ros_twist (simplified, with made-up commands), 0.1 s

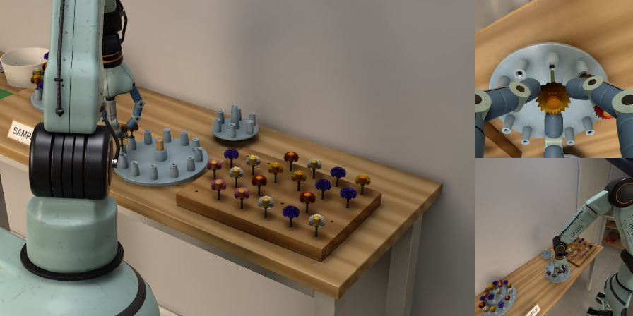R 318 244 962, 8 -2 -100, 83 56 6, 27, tips 0 -22 147, 18 10 147, -19 11 146. Base. Camera -748 -852 1713, 70 52 -48, 59 -81 -1

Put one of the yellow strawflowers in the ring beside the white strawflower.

twist: {linear: {x: 0.003, y: 0.001, z: -0.058}, angular: {x: 0.00, y: 0.00, z: 0.00}}
gripper: {position: 0.012}
thumb: {thumb_x: 0.000, thumb_y: 0.000, thumb_z: 0.000}
index: {index_x: 0.000, index_y: 0.000, index_z: 0.000}
middle: {middle_x: 0.000, middle_y: 0.000, middle_z: 0.000}
cmd_vel: {linear: {x: 0.000, y: 0.000}, angular: {z: 0.00}}
